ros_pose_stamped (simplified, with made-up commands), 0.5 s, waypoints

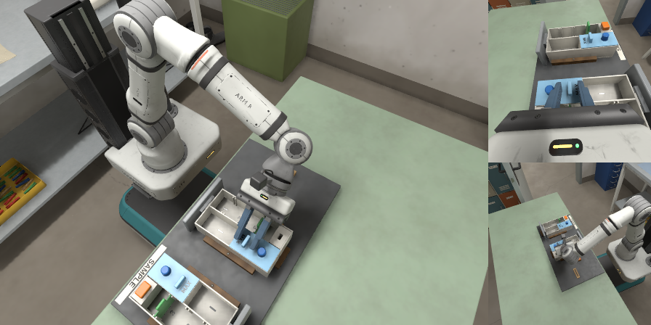R 540 -141 77, 3 -78 -62, -100 -4 0, 31. Camera 691 -312 722, -36 42 -83, 80 60 -4
pose: {position: {x: 0.5396, y: -0.1413, z: 0.0774}, orientation: {x: 0.649, y: -0.624, z: 0.315, w: 0.299}}
gripper: {position: 0.0308}

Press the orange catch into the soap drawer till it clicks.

pose: {position: {x: 0.5379, y: -0.1323, z: 0.0890}, orientation: {x: 0.649, y: -0.624, z: 0.315, w: 0.299}}
gripper: {position: 0.0378}
